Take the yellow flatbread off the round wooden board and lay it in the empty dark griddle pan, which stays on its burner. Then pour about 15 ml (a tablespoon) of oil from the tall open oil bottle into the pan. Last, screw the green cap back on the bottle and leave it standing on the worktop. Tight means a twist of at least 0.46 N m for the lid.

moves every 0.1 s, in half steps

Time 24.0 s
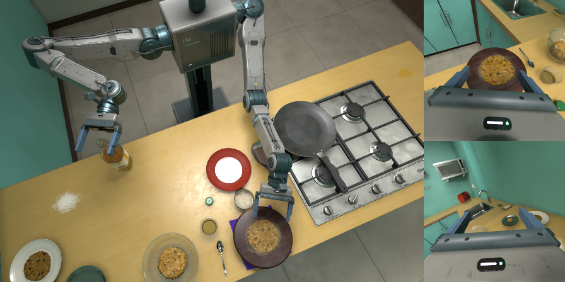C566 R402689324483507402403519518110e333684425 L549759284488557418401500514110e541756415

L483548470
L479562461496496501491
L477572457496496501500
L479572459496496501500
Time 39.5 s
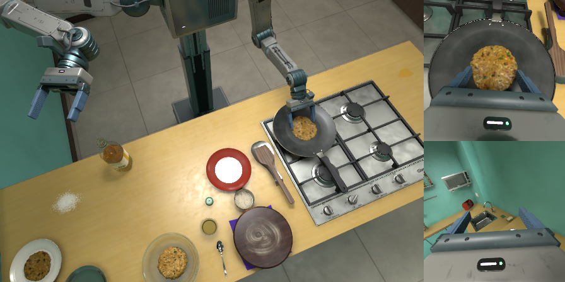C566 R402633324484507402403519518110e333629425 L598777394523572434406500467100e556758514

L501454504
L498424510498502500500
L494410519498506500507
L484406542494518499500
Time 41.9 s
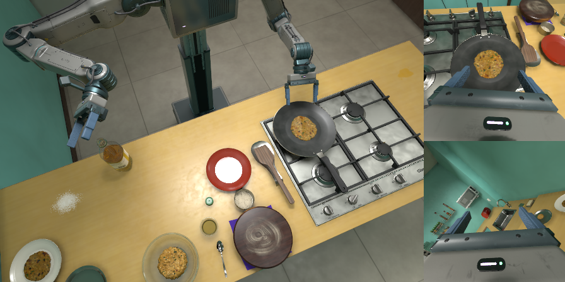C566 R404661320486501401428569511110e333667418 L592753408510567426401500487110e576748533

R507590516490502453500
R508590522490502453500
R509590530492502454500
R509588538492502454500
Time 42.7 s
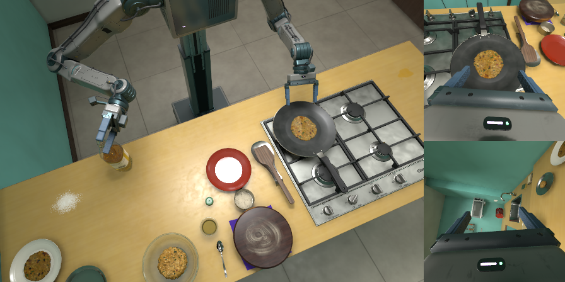C566 R407692330483500401475597504110e340707431 L592753408510567426401500487110e576748533

R501584561492504454500
R502582565493504452500
R499580569493504452500
R499576573493504452500
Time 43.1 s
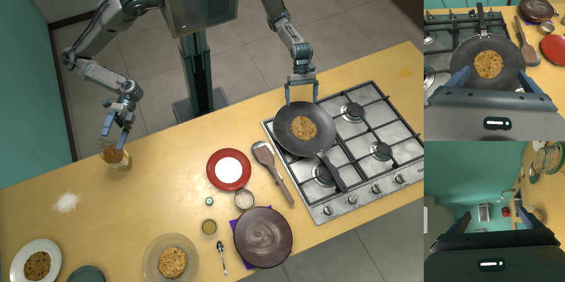C566 R407708342481501402506600499110e345719446 L592753408510567426401500487110e576748533

R496574575494502454500
R492570574494502454500
R491568572494502454500
R489564571495502452500
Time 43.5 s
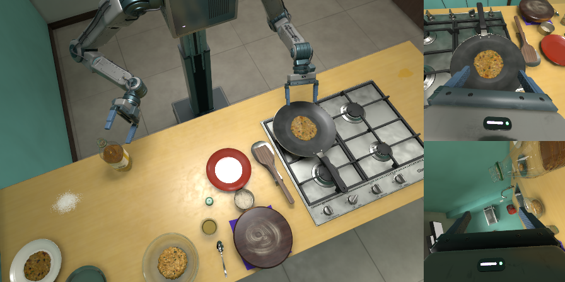C566 R406720354480503402533594496110e347724463 L592753408510567426401500487110e576748533

R489562569495500452500
R488558565497500453500
R487554561497498453500
R486552554499498453500
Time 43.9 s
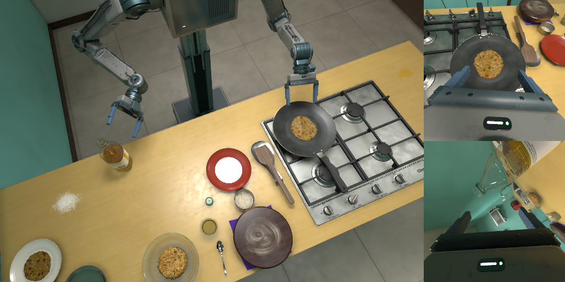C566 R404730364482506402558581494110e347722477 L592753408510567426401500487110e576748532

R485552550499498453500
R484552544499498453500
R483550539499500453500
R480548533501500451500
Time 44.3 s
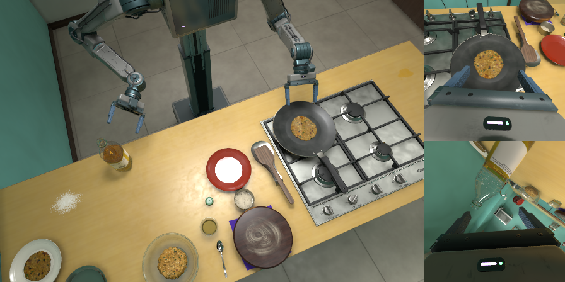C566 R401739371484510402578563494110e344717485 L592753408510567426401500487110e576748532

R478548529501500451500
R475546524503500452500
R474546520502500454500
R471542515502502454500
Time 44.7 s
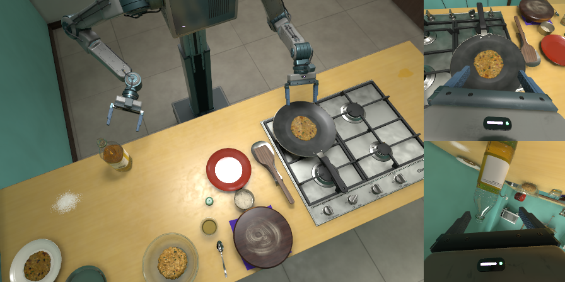C566 R397747375488515402592539495110e340710486 L592753408510567426401500487110e576748533

R470542511501504453500
R466540508501506451500
R465538504502506454500
R467532500501504460500
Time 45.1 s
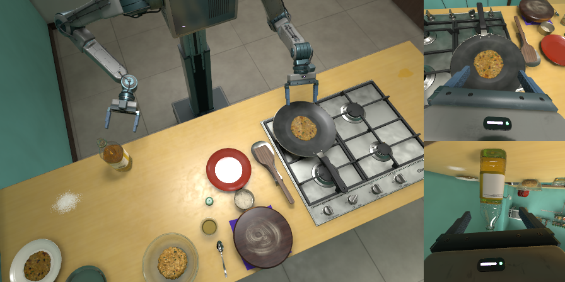C566 R391754376490519402599512492110e336704484 L592753408510567426401500487110e576748533

R472524497502504468500
R482514499500504478500
hold
R498500502
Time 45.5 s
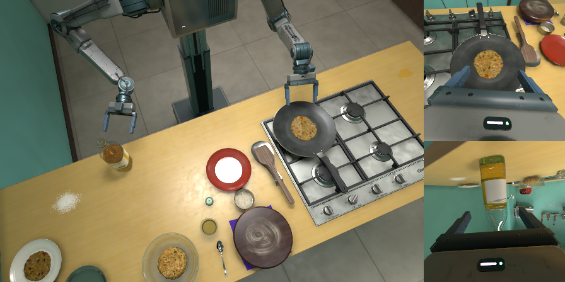C566 R388757375491521403600500490110e334701481 L592753408510567426401500487110e576748533

R500498502500500500500
hold
hold
R499504484
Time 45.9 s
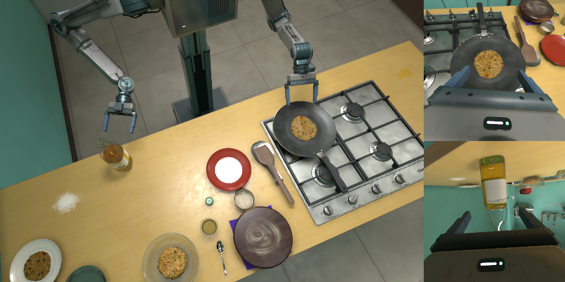C566 R388757375491521403600500491110e334701481 L592753408510567426401500487110e576748533

R499510461
R496518432
R496522412
R495518407
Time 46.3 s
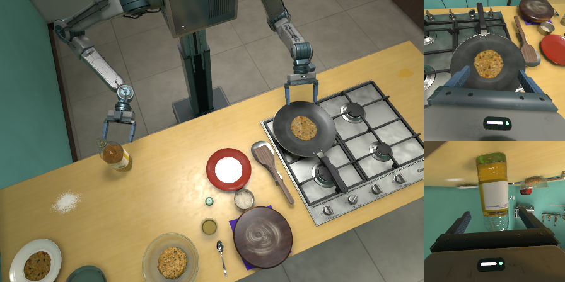C566 R387760364491520403600500490110e336707477 L592753408510567426401500487110e576748533

R494512413
R494504424
R492500431
R494496442
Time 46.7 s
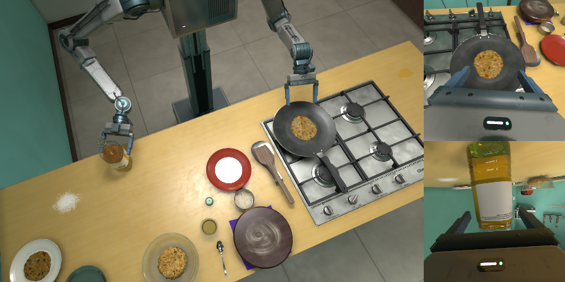C566 R387762352491521403600500491110e339713469 L592753408510567426401500487110e576748532

R494496454
R499496473
hold
hold
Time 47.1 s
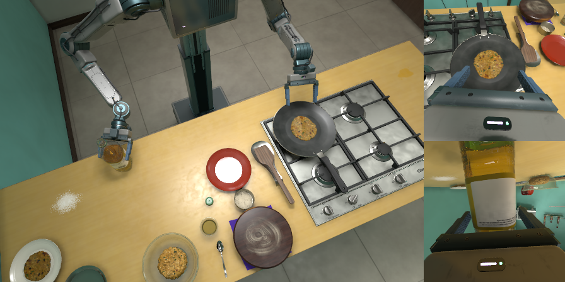C566 R386762345491521403600500491110e340715465 L592753408510567426401500487110e576748533

R500496502500500500460
R500496502500500500460
R500498502500500500460
hold
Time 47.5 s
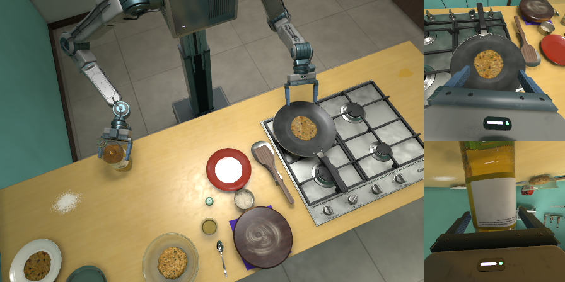C566 R386762345491521403600500491110e340715465 L592753408510567426401500487110e576748533

hold
R502496502500500500460
R499496504500500500490
R499496504500500500490
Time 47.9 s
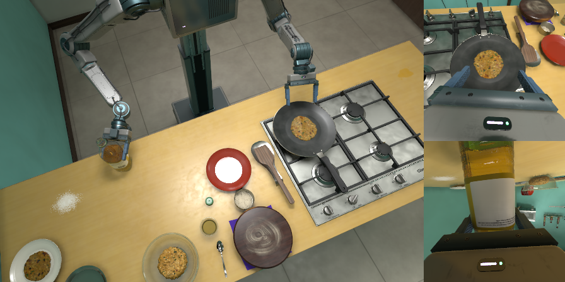C566 R386762345491521403600500491081e340716465 L592753408510567426401500487110e576748533

R499496504500500500490
hold
hold
hold
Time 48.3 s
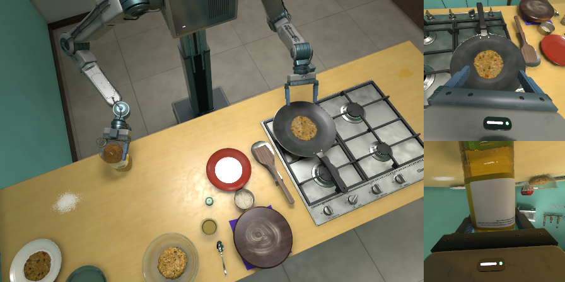C566 R386762345491521403600500491081e340715465 L592753408510567426401500487110e576748532

hold
R499480504
R505464505
R530448514502492500500
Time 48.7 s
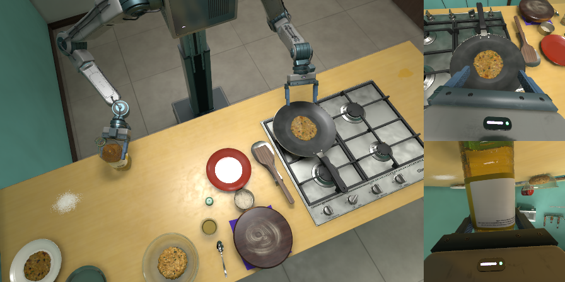C566 R386760346491522403600500490081e339713464 L592753408510567426401500487110e576748533

R561446521504484501500
R599450537508474503500
R623462547509468504500
R639470552511462504500
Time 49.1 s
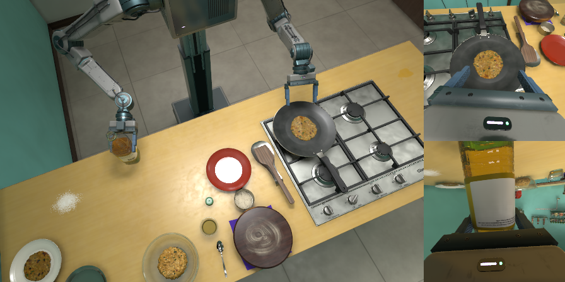C566 R402753351504527404600502505081e337710463 L592753408510567426401500487110e576748533

R644476555511460504500
R645476553511460504500
R644478555511460504500
R642478555512460502500
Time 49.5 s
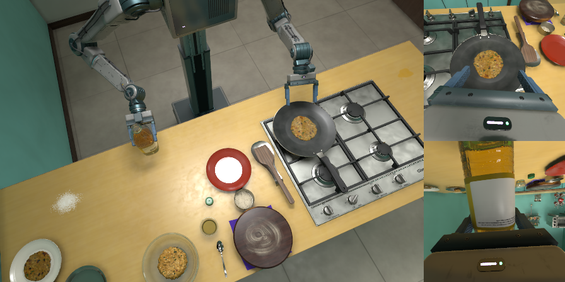C566 R422751359522534408597503524081e345722471 L592753408510567426401500487110e576748533

R642478555512458502500
R640478554510456500500
R638480554508454499500 L499498504498502500500
R634484555506450499500 L489498504496508501500
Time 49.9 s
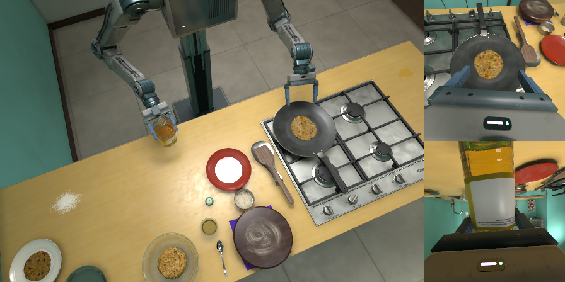C566 R445748368542540419588502547081e362737479 L592753408510567426401500487110e576748533

R628488554504450499500 L475500503491514504500
R619488550503450496500 L457500504486524508500
R607490548503454494500 L444502504484532509500
R596492544501456494500 L438502505482538509500
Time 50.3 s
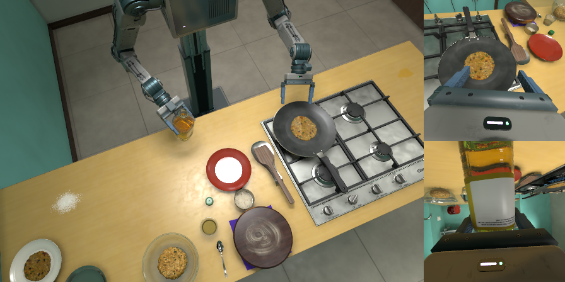C566 R468748377565542437570499571081e380747483 L585754408496561421400496501110e576747537

R588494541501458494500 L436502506480540510500
R582498540499456494500 L434502506480540510500
R580498539499456494500 L434500506480540510500
R576500539499456492500 L433502508480540510500
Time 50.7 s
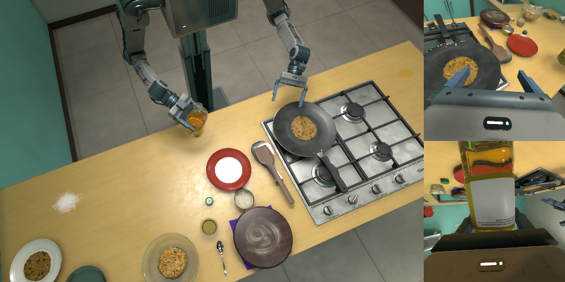C566 R482748383580540455550497586081e393752483 L574755408474551418404491525110e575746541

R574500538499456492500 L433500508480540510500
R572504538500454490500 L435500510480540510500
R572504540498452489500 L435500510480540510500
R570504539498452489500 L435502510480540510500
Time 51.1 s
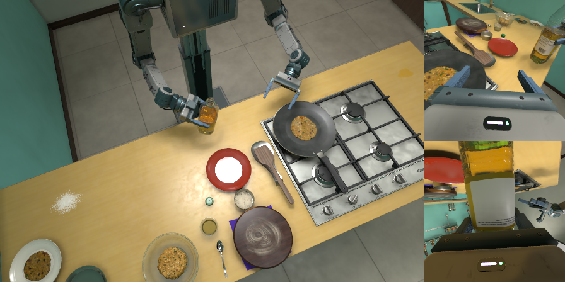C566 R494750389591535477526495597081e405756480 L563755410453540421413490548110e572747541

R568504539496452489500 L433502510480540510500
R566504539498452489500 L435500510480540509500
R566506539498452487500 L435500510480540509500
R564506538498452487500 L435500512480540510500
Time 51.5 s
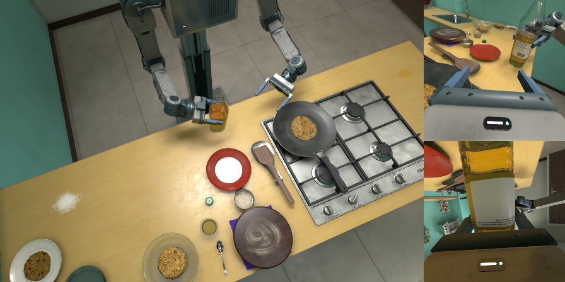C566 R504751395595530500502496600081e418759475 L554756411436529429424492565110e566751537

R564506538498452487500 L435502512480540510500
R564504538496452489500 L436500515480538510500
R562506538496454489500 L439498513480538509500
R553510532498458491500 L446500514484534507500
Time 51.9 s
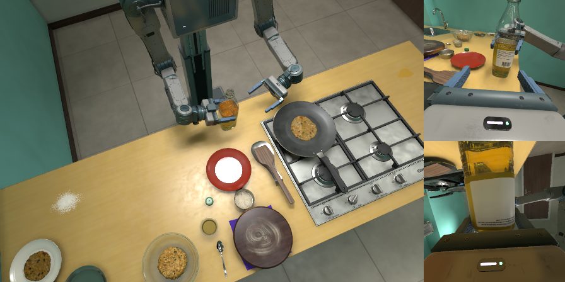C566 R515753401594524525474498597081e432759470 L543756412420518443441497581110e559755530

R542516528499466492500 L457500512487528506500
R527524519499478494500 L472500509493518505500
R514530511499488496500 L485498505
R505530505
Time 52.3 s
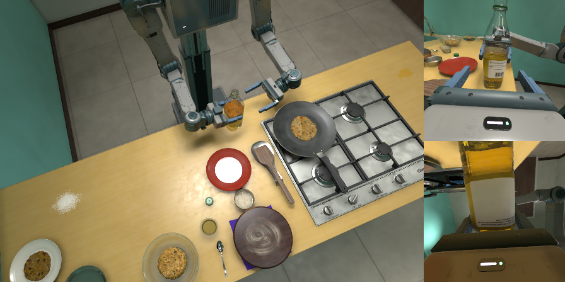C566 R521759405589521540459500591081e439759467 L538757414413512453452500588110e555756525

R499524504
R497514504
R498508502502500500529
hold
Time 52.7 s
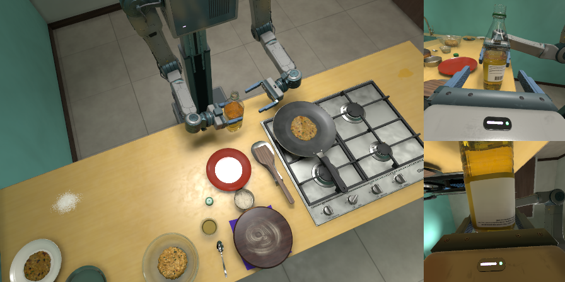C566 R521762405589521540459500591081e439759467 L538757414413512453452500588110e555756525

hold
hold
hold
hold
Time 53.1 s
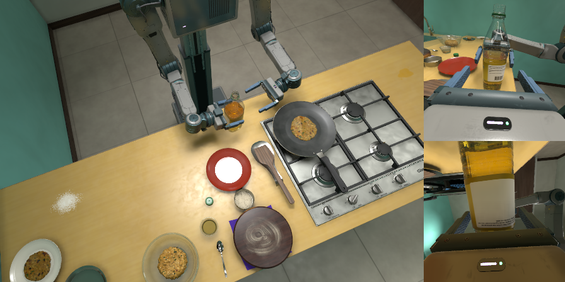C566 R521762405589521541459500591110e439759466 L538757414413512453452500588110e555756525

hold
hold
hold
hold
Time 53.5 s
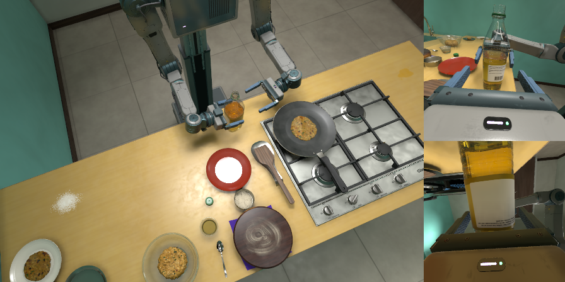C566 R521762405589521541459500591110e439759466 L538757414413512453452500588110e555756525

R497496504 L496498501
hold
hold
R498496502
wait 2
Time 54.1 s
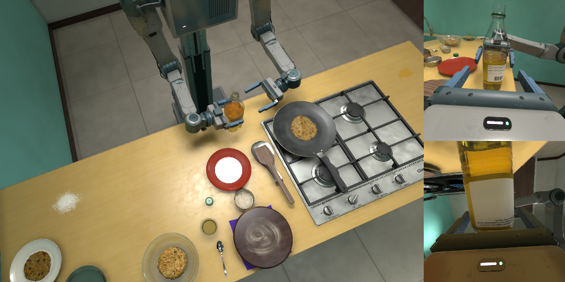C566 R521762405589521541459500591110e439759467 L537757414413512453452500588110e555757525

R475494491
R449492480
R415488464
R395486452498500500500 L492498499
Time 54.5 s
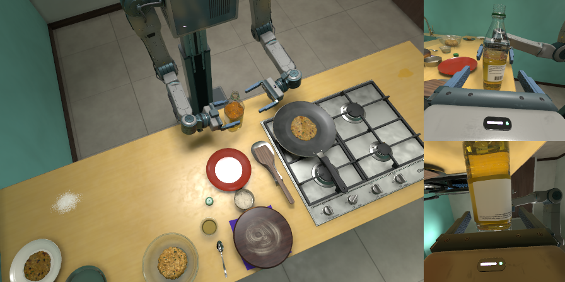C566 R515761402589521540459500591110e432760463 L538757414413512453452500588110e555757525

R393488440495498503500 L477502492498496500500
R407492432492498511500 L459508482498494500500
R438502419488496522500 L436516472500492500500
R466512410482496531476 L421520463500490500500
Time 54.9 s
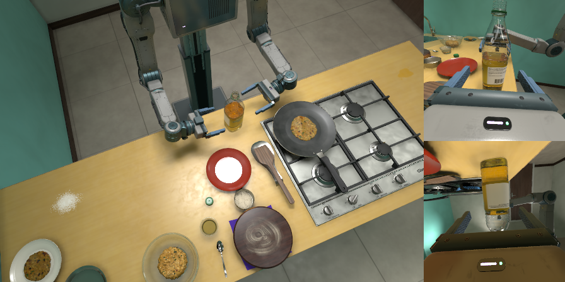C566 R500760393588525541458501591110e415759450 L533758412414512451451500587110e548758523

R483518403479494537500 L420516461
R490520401477494538466 L426512462500492500500
R490520399476494540500 L434504463
R490520399474494540460 L437500466
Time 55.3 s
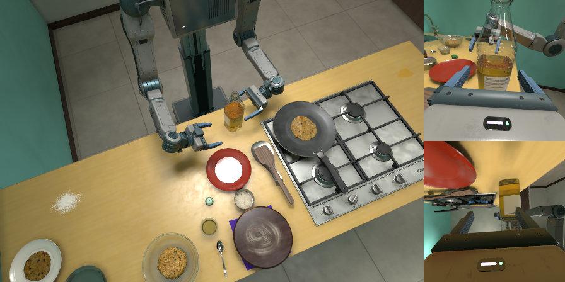C566 R497763374577550539454503589085e420756434 L519761404416511447446500584110e530759517

R490520399474494542500 L447498470500500498500
R488518398474494542494 L458498476
R489518396476494542500 L474498487
R489516396476494542500 L489498496500500500460
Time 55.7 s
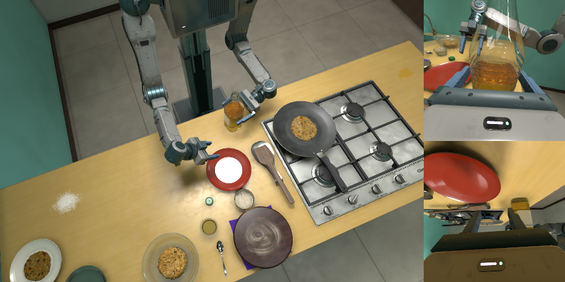C566 R495767356562572532450504586060e428751420 L511761399416512447446500584110e521759512

R491516397476494540500 L498498502500500500460
R488516398474494542500 L502498502500500500460
R487516396474494542500
R487514396474494542500 L500496502500500500460
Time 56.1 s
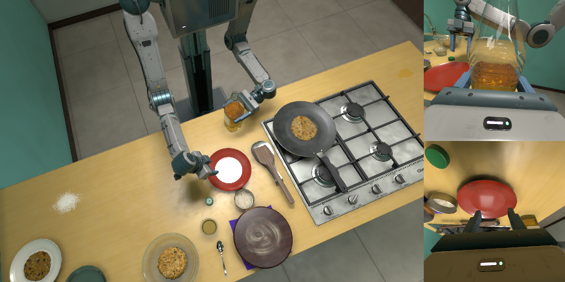C566 R493771338542588523445504584060e438744408 L511761399416512447446500584079e520759511

R487514396474494540500 L500498502500500500460
R487512396474494540500 L499496504500500500490
R487512396474492540500 L499496504498500500490
R485510395474494540500 L499496504498500500490
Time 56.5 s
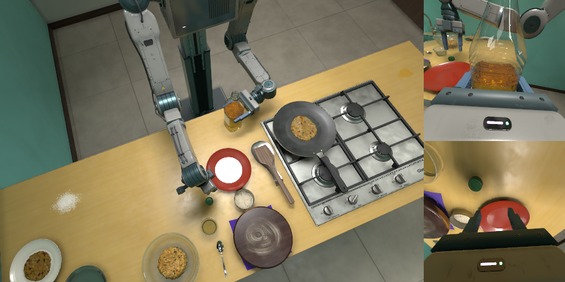C566 R491773320519597512442502581060e447734397 L511761399416512447446500584079e520759512

R486508410477494536500
R491506429480496529500
R494502458487496518500
R497500481
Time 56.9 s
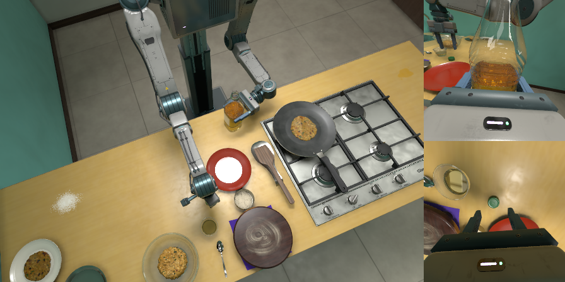C566 R489775307501600501439500579060e454725390 L511761399416512447446500584079e520759512

hold
hold
hold
hold
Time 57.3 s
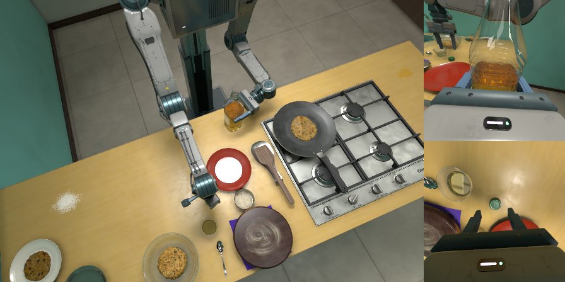C566 R489775306500600500439500579060e454725390 L511761399416512446446501584079e520759512

hold
L500498502500500500500
hold
hold
